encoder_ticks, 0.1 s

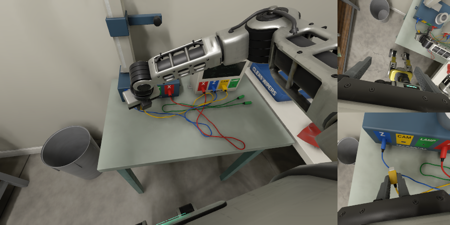R joints 87 20 -109 95 63 -62 73, 496 -35 90, 37 8 -93, 21 -98 0, 18. L joints 166 20 -136 66 154 -115 30, 357 189 607, 0 0 -100, 0 -100 0, 110. Torso joints 432. Base. Head -18 52. Camera 111 -23 518, 59 -19 -79, -31 -95 0
3038,2279,803,3128,2763,1346,2878,18,3937,2272,498,2798,3796,742,2394,110,432,0,0,2048,1844,2639

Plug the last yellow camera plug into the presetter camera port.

3026,2263,813,3114,2748,1301,2978,0,3937,2272,498,2798,3796,742,2393,110,431,0,0,2048,1846,2638
